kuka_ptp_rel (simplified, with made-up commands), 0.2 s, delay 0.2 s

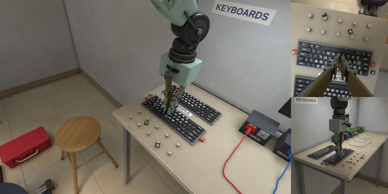R joints 24 62 69 0 49 155, 927 -392 42, 0 0 -100, -2 100 0, 9. Torso joints 210. Base. Camera 506 -639 495, 56 52 -65, 73 -68 8

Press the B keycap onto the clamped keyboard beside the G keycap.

PTP_REL {A1 2.59, A2 -2.14, A3 5.49, A4 -0.16, A5 -3.43, A6 -14.18}
GRIP(25.0)
